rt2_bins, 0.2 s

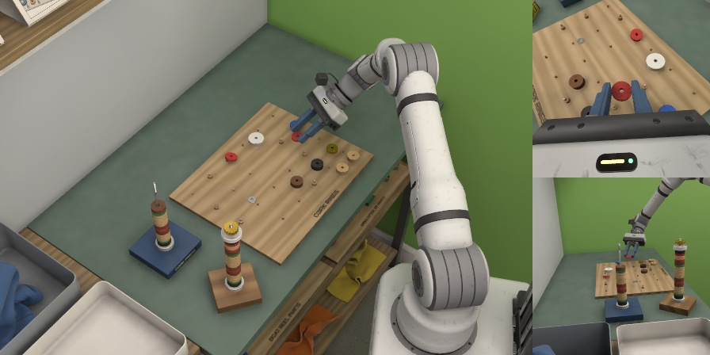R 408 -519 881, 63 43 -64, 57 -82 2, 30. Base. Camera 242 740 2175, 13 -64 -76, -98 -20 0

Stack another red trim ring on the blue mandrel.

0 145 155 144 128 128 128 254 128 128 128
